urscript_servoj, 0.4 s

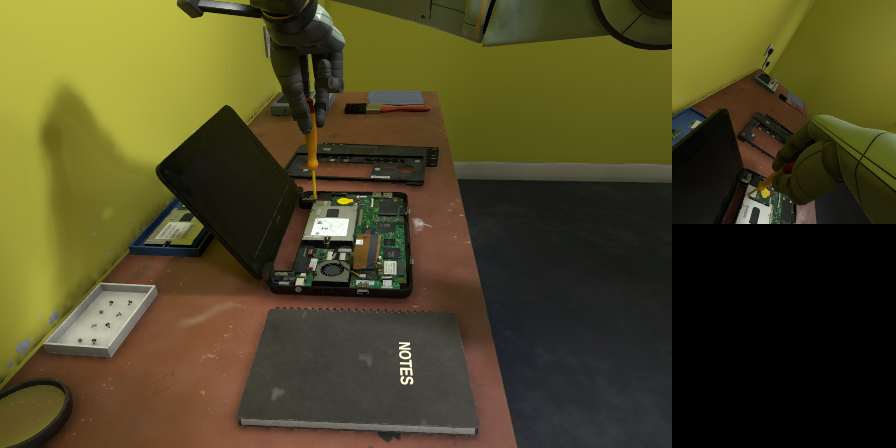R joints -74 23 79 -42 -96 75, 367 511 162, 8 -4 -100, 99 -14 9, 4, tips 20 45 148, 31 66 150, 8 69 149, -14 52 67. Torso joints 736. Camera -289 379 359, 86 13 -49, 13 -99 -4
servoj([-1.2990, 0.4086, 1.3834, -0.7326, -1.6700, 1.3079])
rq_move(247)
set_thumb([0.020, 0.045, 0.148])
set_index([0.031, 0.066, 0.150])
set_middle([0.008, 0.069, 0.149])
set_ring([-0.014, 0.052, 0.067])
set_torso([0.736])

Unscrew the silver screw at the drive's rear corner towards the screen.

servoj([-1.2220, 0.2357, 1.6357, -0.5482, -1.3788, 0.7928])
rq_move(255)
set_thumb([0.021, 0.061, 0.142])
set_index([0.029, 0.057, 0.147])
set_middle([0.007, 0.060, 0.145])
set_ring([-0.014, 0.051, 0.068])
